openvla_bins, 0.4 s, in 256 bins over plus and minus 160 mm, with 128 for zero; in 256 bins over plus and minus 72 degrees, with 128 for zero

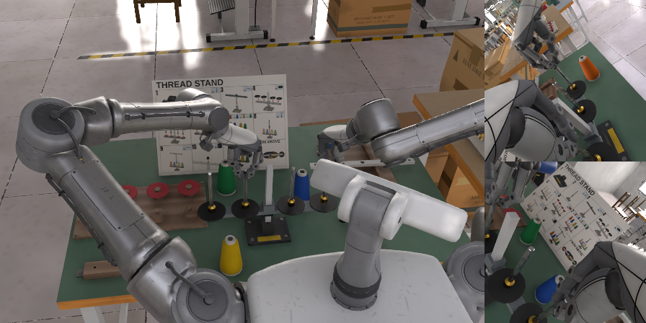R 220 15 1236, 1 77 64, -53 -53 66, 0, tips 17 43 134, 26 57 136, 6 57 135, -11 47 60. L 6 30 1221, 0 77 64, -97 16 -19, 0, tips 17 -43 134, 25 -55 134, 6 -61 135, -11 -46 60. Base. Camera 1028, -1 -77 -64

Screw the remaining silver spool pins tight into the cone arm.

126 128 128 129 193 183 0 128 128 128 128 128 128 128 128 128 128 128 128 127 127 129 128 193 182 0 128 128 128 128 128 128 128 128 127 128 128 128 128 128 128
